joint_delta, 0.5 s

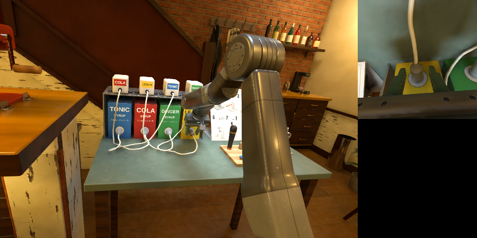R joints 1 38 74 -6 39 10, 713 -85 50, 48 -7 -87, 13 99 -1, 44. Torso joints 323. Base. Camera -80 311 411, 88 -35 -32, -33 -94 11

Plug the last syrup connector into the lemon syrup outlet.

R499463513502523498499 B500500500
